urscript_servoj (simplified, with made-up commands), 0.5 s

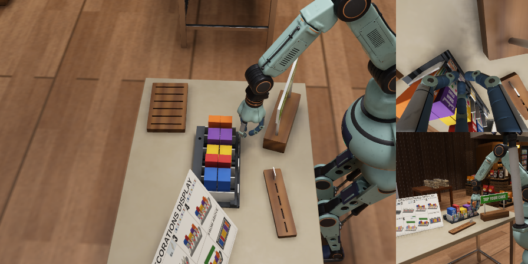R joints -17 22 112 -7 33 -98, 442 130 86, 10 0 -100, -50 86 -5, 13, tips 0 -15 147, 12 7 147, -13 6 147. Torso joints 282. Base. Camera 494 1274 1389, 7 -65 -75, -100 -8 -2
servoj([-0.2929, 0.3891, 1.9617, -0.1160, 0.5732, -1.7143])
rq_move(232)
set_thumb([0.000, -0.015, 0.147])
set_index([0.012, 0.007, 0.147])
set_middle([-0.013, 0.006, 0.147])
set_torso([0.282])
set_base([0.000, 0.000, 0.0000])

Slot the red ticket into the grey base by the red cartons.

servoj([-0.3020, 0.3794, 1.9493, -0.1038, 0.5994, -1.7170])
rq_move(234)
set_thumb([0.000, -0.014, 0.147])
set_index([0.012, 0.008, 0.147])
set_middle([-0.013, 0.007, 0.146])
